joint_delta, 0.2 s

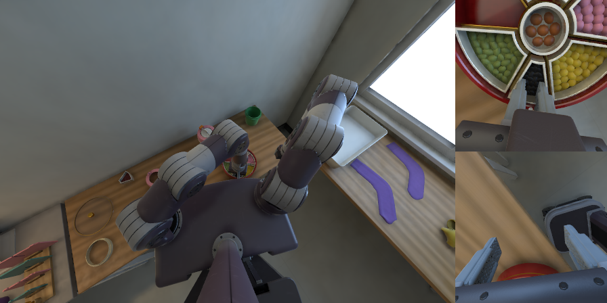R joints 44 44 32 110 -1 -6 -126, 262 -381 99, 0 0 -100, -99 12 0, 94. L joints -58 65 18 89 2 8 31, 260 -132 43, -1 0 -100, -42 -91 0, 18. Torso joints 834. Base. Camera 3 -17 909, 43 -10 -90, -23 -97 0

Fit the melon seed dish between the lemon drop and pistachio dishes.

L499506501495500498500504 B500500500
